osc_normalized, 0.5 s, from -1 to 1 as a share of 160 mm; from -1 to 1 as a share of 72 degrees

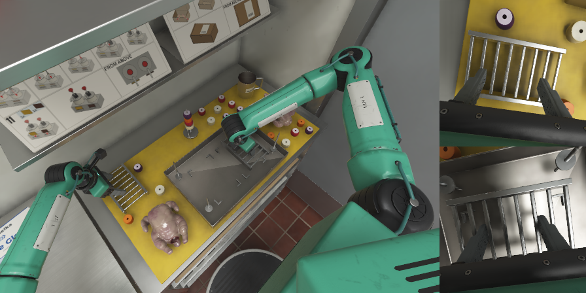R 490 -329 66, -1 -35 -94, -100 1 0, 72. L 701 133 78, 1 -35 -94, -100 -3 0, 77. Base. Camera 212 73 856, 38 -36 -86, -69 -72 0

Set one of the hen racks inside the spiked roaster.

[0.000, 0.138, -0.142, 0.001, 0.001, 0.007, -0.13, 0.000, 0.001, 0.000, 0.000, 0.000, 0.000, -0.40, 0.000, 0.000, 0.000]
